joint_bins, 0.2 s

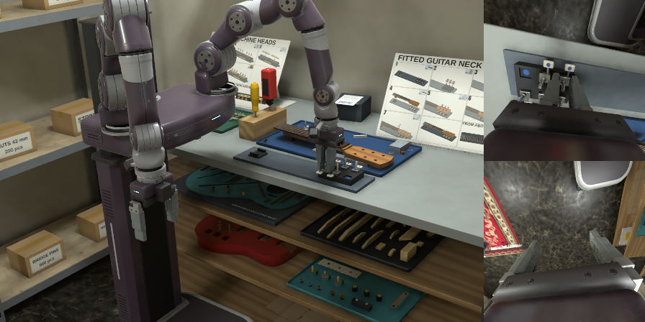R joints 32 22 28 120 0 9 -32, 301 -338 86, 0 0 -100, 0 100 0, 94. L joints 10 43 14 110 3 13 74, 412 249 46, 0 -1 -100, -100 5 0, 22. Torso joints 748. Base. Camera 1250 -1196 767, -58 72 -39, 79 61 -5

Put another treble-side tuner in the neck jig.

128 128 128 128 128 128 128 255 128 129 128 127 127 128 129 96 128 128 128 128
